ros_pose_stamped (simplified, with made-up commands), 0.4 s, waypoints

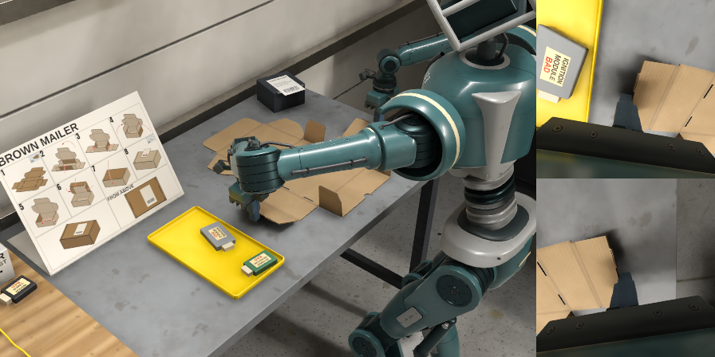R 430 -273 30, 1 10 -100, 0 -100 -10, 0. L 430 285 30, 0 -10 -99, 1 -99 10, 0. Base. Camera -489 1277 1120, 54 -61 -59, -76 -65 -1
right_pose: {position: {x: 0.4302, y: -0.2729, z: 0.0303}, orientation: {x: -0.999, y: 0.000, z: -0.003, w: 0.049}}
right_gripper: {position: 0.0000}
left_pose: {position: {x: 0.4299, y: 0.2846, z: 0.0298}, orientation: {x: 0.999, y: 0.004, z: 0.000, w: 0.052}}
left_gripper: {position: 0.0000}
base: {forward: 0.0000, left: 0.0000, turn_left: 0.000}

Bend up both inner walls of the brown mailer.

right_pose: {position: {x: 0.4308, y: -0.2402, z: 0.0556}, orientation: {x: -0.982, y: -0.003, z: -0.003, w: 0.191}}
right_gripper: {position: 0.0003}
left_pose: {position: {x: 0.4291, y: 0.2520, z: 0.0553}, orientation: {x: 0.981, y: 0.001, z: -0.002, w: 0.192}}
base: {forward: -0.0002, left: -0.0004, turn_left: 0.000}
